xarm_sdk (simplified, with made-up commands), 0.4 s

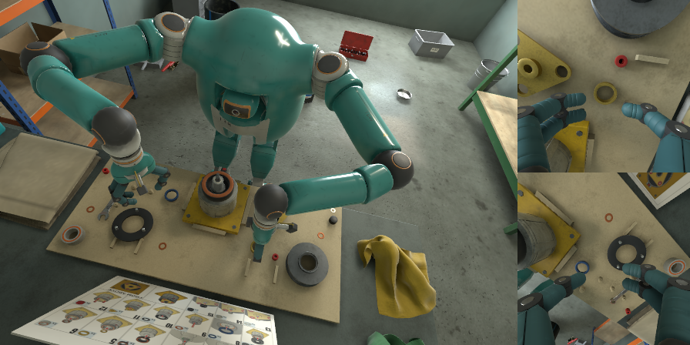R 485 -152 159, 0 1 -100, 72 -69 -1, 49, tips 0 -33 138, 12 33 138, -12 33 138. L 491 158 53, 0 0 -100, 99 11 0, 45, tips 0 32 130, 12 -30 130, -12 -30 130. Base. Camera 774 139 766, -59 -4 -81, -23 97 12
right.set_servo_cartesian([485.1, -152.4, 159.1, -179.6, -0.2, 46.2])
right.set_gripper_position(329)
right.move_thumb(0.0, -33.1, 138.0)
right.move_index(11.5, 32.7, 137.8)
right.move_middle(-11.5, 32.9, 138.1)
left.set_servo_cartesian([490.6, 157.9, 52.9, -180.0, -0.1, 96.2])
left.set_gripper_position(301)
left.move_thumb(0.0, 31.8, 129.9)
left.move_index(11.5, -29.9, 130.5)
left.move_middle(-11.5, -29.9, 130.5)
base.move(0.0, 0.0, 0.0)

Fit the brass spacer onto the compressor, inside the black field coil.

right.set_servo_cartesian([531.4, -229.8, 121.8, -179.8, -0.2, 46.1])
right.set_gripper_position(389)
right.move_thumb(0.0, -38.1, 136.0)
right.move_index(11.5, 36.7, 136.8)
right.move_middle(-11.5, 36.9, 137.1)
left.set_servo_cartesian([490.8, 157.9, 53.2, -180.0, -0.1, 96.2])
left.set_gripper_position(302)
left.move_thumb(0.0, 31.9, 129.9)
left.move_index(11.5, -30.2, 130.6)
left.move_middle(-11.5, -30.2, 130.5)
base.move(-0.2, -0.1, 0.0)
